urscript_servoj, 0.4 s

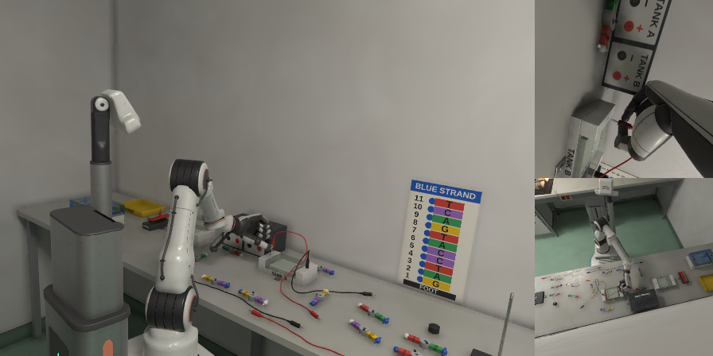R joints -38 14 115 -113 55 38, 669 193 93, 54 -72 -44, 80 60 1, 0, tips 25 52 154, 26 79 157, 9 64 89, -14 61 79, -31 59 72. Torso joints 318. Base. Camera -521 -884 720, 71 68 -21, 70 -71 7
servoj([-0.6625, 0.2527, 2.0108, -1.9803, 0.9636, 0.6613])
rq_move(255)
set_thumb([0.025, 0.052, 0.154])
set_index([0.026, 0.079, 0.157])
set_middle([0.009, 0.064, 0.089])
set_ring([-0.014, 0.061, 0.079])
set_little([-0.031, 0.059, 0.072])
set_torso([0.318])
set_base([0.000, 0.000, 0.0000])

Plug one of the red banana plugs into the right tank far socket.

servoj([-0.6627, 0.2555, 2.0127, -1.9847, 0.9649, 0.6673])
set_thumb([0.025, 0.056, 0.152])
set_index([0.027, 0.072, 0.153])
set_ring([-0.015, 0.061, 0.079])
set_little([-0.030, 0.059, 0.073])
